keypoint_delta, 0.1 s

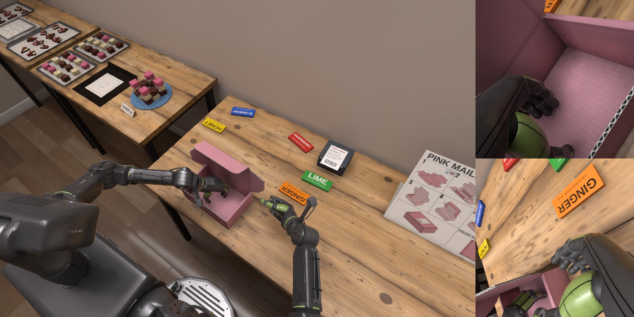R 42 900 479, -78 13 61, 48 75 45, 63, tips 15 8 124, 21 86 125, 4 86 125, -13 86 122, -27 89 109. L -168 1023 563, -6 100 -1, -90 -5 -43, 51, tips 15 -13 124, 21 -82 125, 4 -77 125, -12 -81 121, -28 -83 110. Base. Camera 1842, -6 80 60, 100 8 0

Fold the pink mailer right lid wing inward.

R507499507496522494504497503t500500500i500500500m500500500r500500500l500500500 L497514501494496497485502493t500500500i500499501m500503500r500500500 B500500500
